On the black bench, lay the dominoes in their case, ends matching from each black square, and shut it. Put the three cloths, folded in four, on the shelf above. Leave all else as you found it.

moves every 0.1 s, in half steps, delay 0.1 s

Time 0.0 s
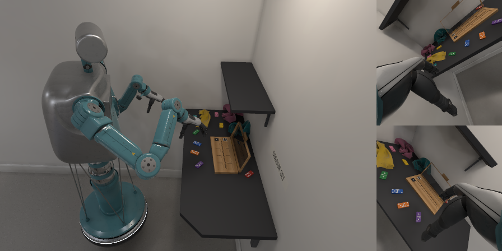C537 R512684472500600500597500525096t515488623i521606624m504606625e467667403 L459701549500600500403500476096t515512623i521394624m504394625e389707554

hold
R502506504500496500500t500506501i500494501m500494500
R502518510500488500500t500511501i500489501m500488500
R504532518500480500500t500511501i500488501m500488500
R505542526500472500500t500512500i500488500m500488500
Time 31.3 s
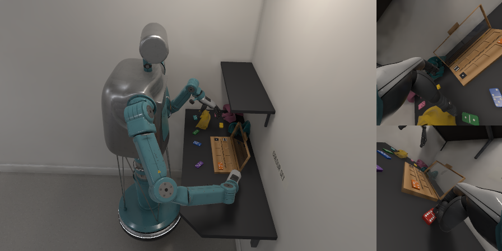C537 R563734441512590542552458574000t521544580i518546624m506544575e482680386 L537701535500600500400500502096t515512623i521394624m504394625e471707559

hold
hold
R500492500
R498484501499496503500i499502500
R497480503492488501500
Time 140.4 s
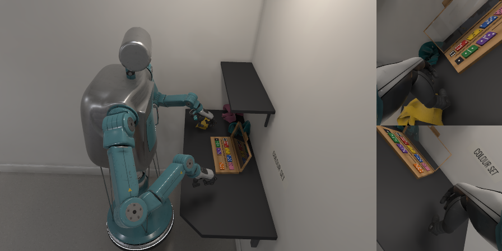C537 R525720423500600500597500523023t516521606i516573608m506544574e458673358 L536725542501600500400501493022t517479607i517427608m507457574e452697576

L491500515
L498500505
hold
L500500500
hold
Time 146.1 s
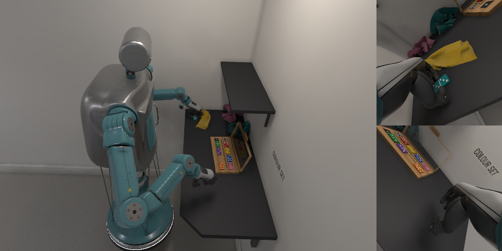C537 R525720423500600500597500523023t516521606i516573608m506544574e458673358 L520739582500600500400500490011t517472607i518436608m507457569e423692580

Lm500500497
hold
L500498500m500499498
L500490500
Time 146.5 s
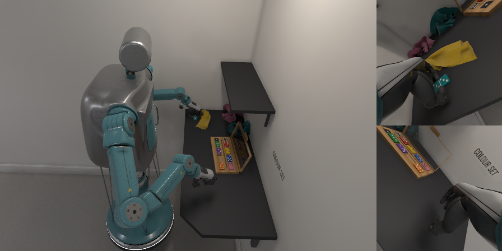C537 R526720423500600500597500523023t516521606i516573608m506544574e458673358 L520739582500600500400500490010t517472607i518436608m507457566e423692580

L500482500
L500480500
L502480495
L503478488
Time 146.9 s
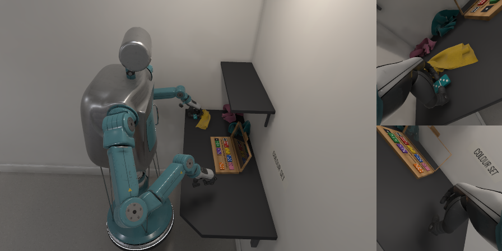C537 R525720423500600500597500523023t516521606i516573608m506544574e458673358 L520735582500600500400500490011t517472607i518436608m507456565e424691581

L506476473
L510472458
L512474449
L514482443
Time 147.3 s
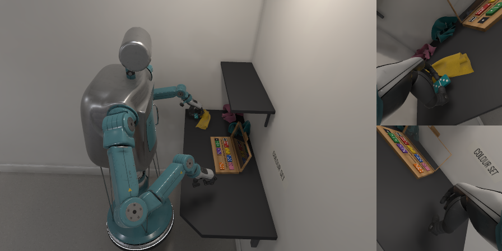C537 R525720423500600500597500523023t516521606i516573608m506544574e458673358 L521730575500600500400500490011t517472607i518436608m507456565e425692580

L515490441
L517494440
L518498437500502500500
L518500437
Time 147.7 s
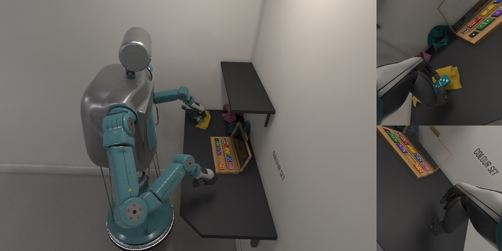C537 R525720423500600500597500523023t516521606i516573608m506544574e458673358 L525728562500600500400500490011t517472607i518436608m507456565e431696576

L517500435498502501500
L515498436497502499500
L516498438499502498500
L516500438500502500500
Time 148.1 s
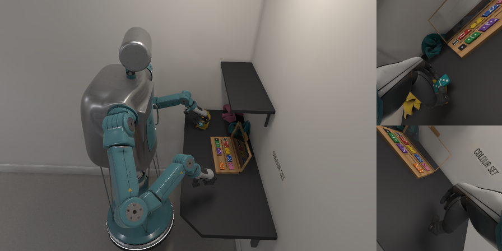C537 R526720423500600500597500523023t516521606i516573608m506544574e458673358 L528728549500600500400500492011t517472607i518436608m507456565e437701569

L518500437
L518500437500502500500
L516500438
L515500436500502500500
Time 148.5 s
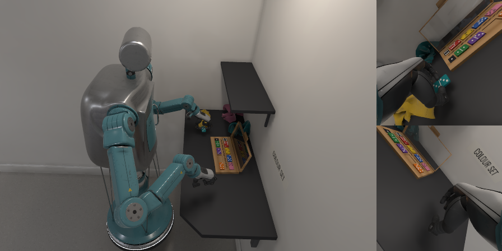C537 R526720423500600500597500523023t516521606i516573608m506544574e458673358 L532728535500600500400500493011t517472607i518436608m507456565e444704561

L517498435
L518500437500502500500e534504474
L519500439e540500486
L519502439500502500500e545496493
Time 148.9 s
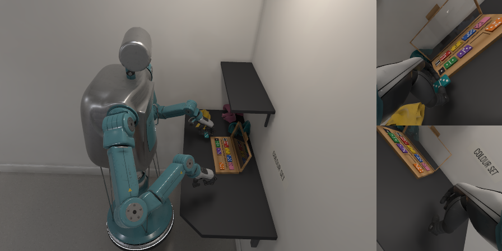C537 R525720423499600500597500523023t516521606i516573608m506544574e458673358 L536728521500600500400500494011t517472607i518436608m507456565e450706553

L521502438e551492497
L524502441e552490494
L524504441e551490486
L526504440e553488485
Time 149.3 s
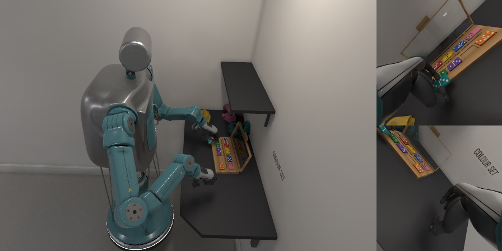C537 R526720423500600500597500523023t516521606i516573608m506544574e458673358 L541728508500600500400500495011t517472607i518436608m507456565e461704551

L526504440e559482489
L527504442e560478488
L527504442e552480479
L527504442e540486462
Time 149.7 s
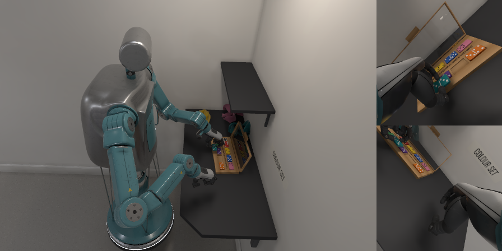C537 R526720423500600500597500523023t516521606i516573608m506544574e458673358 L546729496500600500400500494011t517472607i518436608m507456565e473701548

L527508444
L525512447
L519516459
L514520476
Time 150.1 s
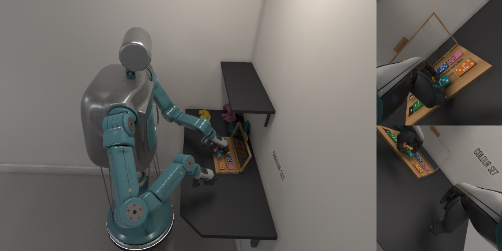C537 R526720423499600500597501523023t516521606i516573608m506544574e458673358 L552731484500600500400500495011t517472607i518436608m507456565e480698539

L507518492
L502510499
hold
hold
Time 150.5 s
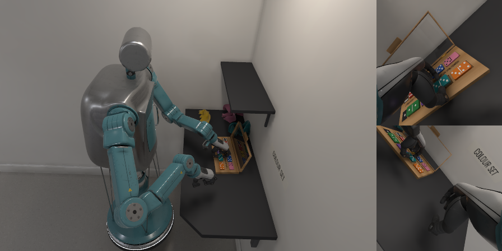C537 R526720423500600500597500523023t516521606i516573608m506544574e458673358 L553734482500600500400500495011t517472607i518436608m507456565e481698536

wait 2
L501502502
L502504499
L502504499
L500504500
L500504500
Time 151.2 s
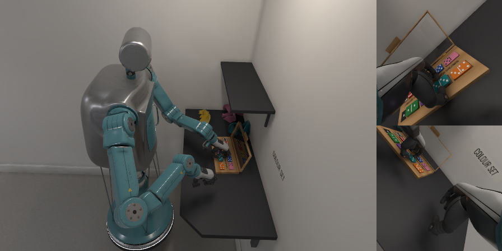C537 R526720423500600500597500523023t516521606i516573608m506544574e458673358 L553735482500600500400500495011t517472607i518436608m507456565e481698536

L500504500500498500500
hold
hold
hold
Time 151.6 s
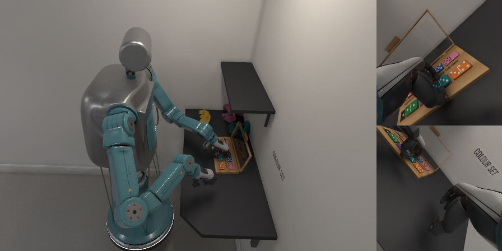C537 R525720423500600500597500523023t516521606i516573608m506544574e458673358 L553735482500600500400500494011t517472607i518436608m507456565e481698536

L498500501t500499499i500504499m500500499
Li500501500m500500499
Lt500501500i500499500m500500501
Lt500502500m500500501
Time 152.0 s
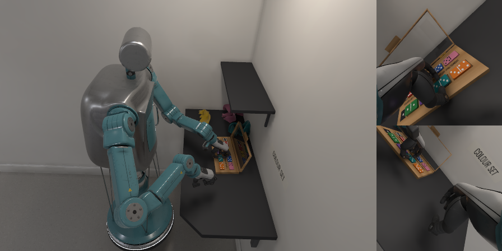C537 R525720423500600500597500523023t516521606i516573608m506544574e458673358 L553735482500600500400500494011t518472607i518436609m507456565e481698536

Lt500503500i500498500
Lt500503500i500496500m500500501
Li499496499m500501504
Lm500500506
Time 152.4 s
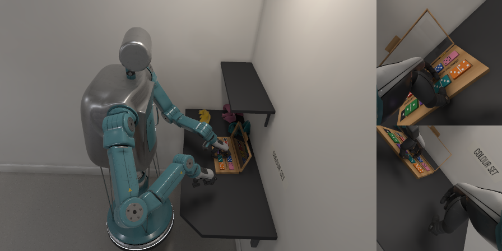C537 R526720423500600500597500523023t516521606i516573608m506544574e458673358 L553735482500600500400500494016t518475607i518433609m507456566e481698536

L500498500m500500506
L500486500m500500505
L500474500t499501500i500499500
L497470503
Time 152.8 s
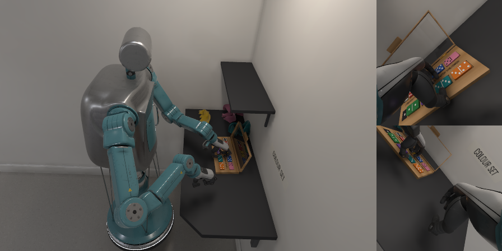C537 R526720423500600500597500523023t516521606i516573608m506544574e458673358 L553733482500600500400500494017t518476607i517431608m507456573e481698536

L498470510
L501462517500502496500
L505452522500502491500
L511448524501500482500
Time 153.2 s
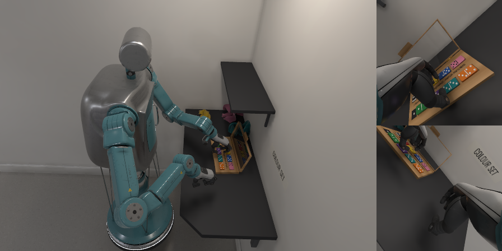C537 R526720423500600500597500523023t516521606i516573608m506544574e458673358 L553726485503600500400503495018t517477607i517430608m507456574e482697537

L518448525503500477500e505496531
L520452524502502475500
L522452525502502475500
L522452525502502475500
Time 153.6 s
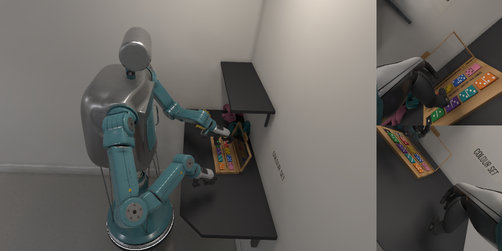C537 R526720423500600500597500523023t516521606i516573608m506544574e458673358 L557715490519598501402519496018t517477607i517430608m507456574e482697543

L522452525502502475500
L518460520499502478500
L513472514500502485500
L508486507
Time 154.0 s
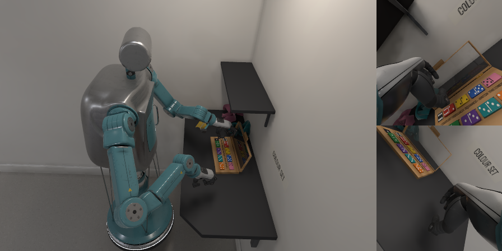C537 R525720423500600500597500523023t516521606i516573608m506544574e458673358 L562705495535594501406535497018t517477607i517430608m507456574e482696549

L503496501501500497500
hold
hold
L493508510500500504500
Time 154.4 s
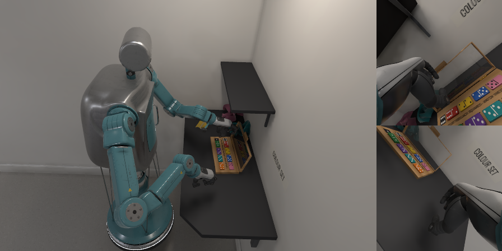C537 R525720423500600500597500523023t516521606i516573608m506544574e458673358 L563704495537593501407537498018t517477607i517430608m507456574e482696550

L487520521499500507500
L482530532499500512500
L477538541500500515500
L474542545499500518500e479500542
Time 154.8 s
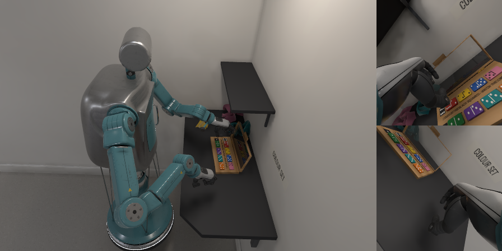C537 R526720423500600500597500523023t516521606i516573608m506544574e458673358 L560709500531595501405531497018t517477607i517430608m507456574e480697553

L472544545499500518500
L473542547499500518500
L472542545499500518500
L474542545499500518500
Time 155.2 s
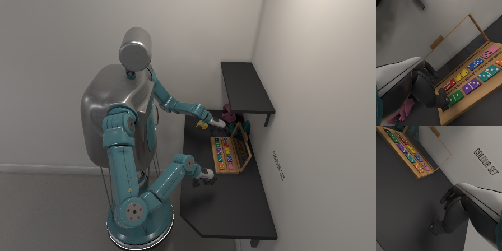C537 R526720423500600500597500523023t516521606i516573608m506544574e458673358 L553718510518598500402518497018t517477607i517430608m507456574e475697562

L476544544499500518500
L478550538501500517500
L481552531500500515500
L487546519499498513500
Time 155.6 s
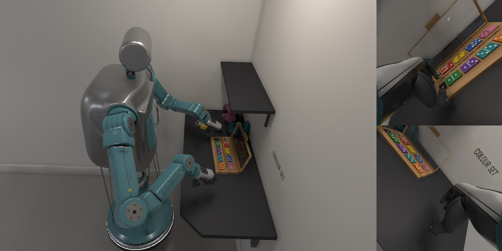C537 R525720423500600500597500523023t516521606i516573608m506544574e458673358 L548729519506600500400506497018t517477607i517430608m507456574e470696569

L492534510500498509500
L495520504500500504500
hold
hold
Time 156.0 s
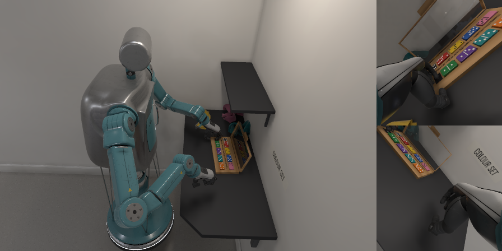C537 R525720423500600500597500523023t516521606i516573608m506544574e458673358 L546735521500600500400500497018t517477607i517430608m507456574e467697570

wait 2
L501500497
L500500496
L500500496
L500498496
L502498495501500502500
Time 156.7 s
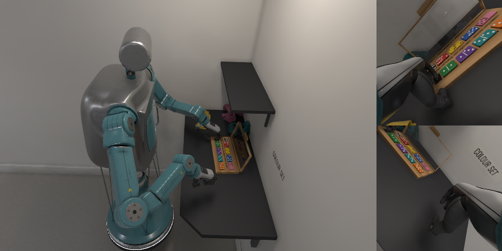C537 R526720423500600500597500523023t516521606i516573608m506544574e458673358 L546735520500600500400500497018t517477607i517430608m507456574e468697569

L502500495
L500500496
L498500496
L500500496
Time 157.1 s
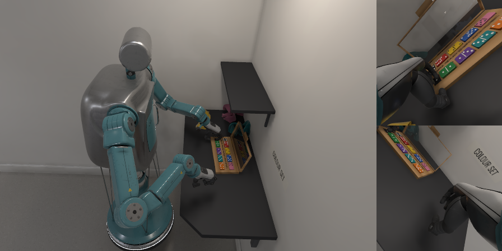C537 R526720423500600500597500523023t516521606i516573608m506544574e458673358 L546735519499600500400499497018t517477607i517430608m507456574e468697568

L500500496
hold
hold
hold
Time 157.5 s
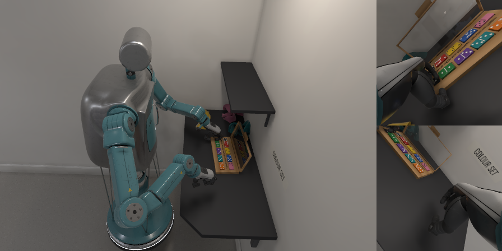C537 R526720423500600500597500523023t516521606i516573608m506544574e458673358 L546734519499600500400499497018t517477607i517430608m507456574e469697568

hold
L499500498
L501502497
L500502496
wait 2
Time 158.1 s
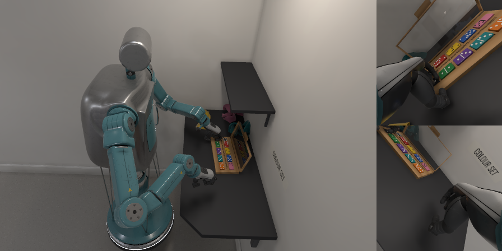C537 R526720423500600500597500523023t516521606i516573608m506544574e458673358 L546735518500600500400500497018t517477607i517430608m507456574e469697567

hold
L500486500t500503500i500497500
L503472501
L512458492501500493500
L521454484501500488500
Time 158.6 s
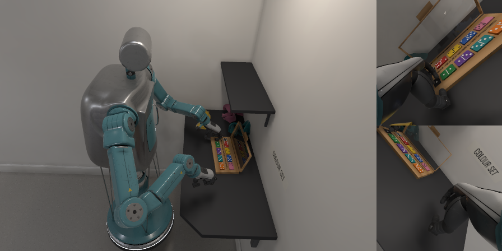C537 R525720423500600500597500523023t516521606i516573608m506544574e458673358 L546732518500600500400500497021t517479607i517428608m507456574e469697567

L528454474501500482500e525496487
L534456467500500480500
L535458465499500478500
L536460464501500478500
